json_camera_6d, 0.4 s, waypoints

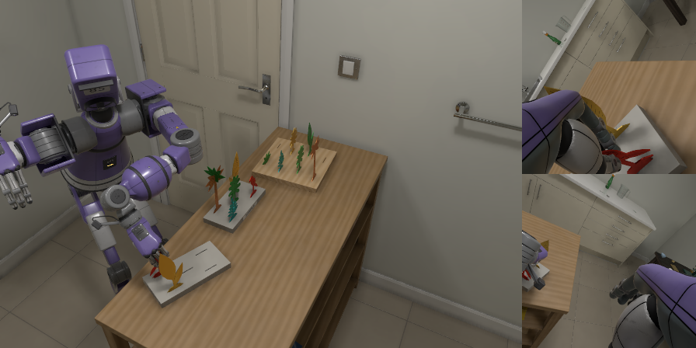R -611 37 1079, 0 79 61, 63 47 -62, 96, tips 15 -12 123, 21 106 124, 4 106 125, -13 107 122. L -302 254 1240, 25 67 70, -61 -45 65, 0, tips 15 -38 124, 21 -53 126, 4 -53 125, -13 -47 122. Base. Camera 1042, 0 -79 -61
{"right": {"position": [-0.611, 0.037, 1.079], "rotation": [0.775, -0.387, 0.498, 0.631, 0.471, -0.616], "gripper": 0.096, "thumb": [0.015, -0.012, 0.123], "index": [0.021, 0.106, 0.124], "middle": [0.004, 0.106, 0.125], "ring": [-0.013, 0.107, 0.122]}, "left": {"position": [-0.302, 0.254, 1.240], "rotation": [-0.750, 0.590, -0.299, -0.614, -0.453, 0.646], "gripper": 0.000, "thumb": [0.015, -0.038, 0.124], "index": [0.021, -0.053, 0.126], "middle": [0.004, -0.053, 0.125], "ring": [-0.013, -0.047, 0.122]}, "base": [0.000, 0.000, 0.000]}

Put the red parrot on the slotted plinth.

{"right": {"position": [-0.611, 0.037, 1.079], "rotation": [0.775, -0.387, 0.499, 0.631, 0.471, -0.616], "gripper": 0.096, "thumb": [0.015, -0.012, 0.123], "index": [0.021, 0.106, 0.124], "middle": [0.004, 0.106, 0.125], "ring": [-0.013, 0.107, 0.122]}, "left": {"position": [-0.303, 0.257, 1.242], "rotation": [-0.750, 0.589, -0.299, -0.614, -0.453, 0.647], "gripper": 0.000, "thumb": [0.015, -0.042, 0.124], "index": [0.021, -0.051, 0.126], "middle": [0.004, -0.052, 0.126], "ring": [-0.013, -0.047, 0.122]}, "base": [0.000, 0.000, -0.001]}
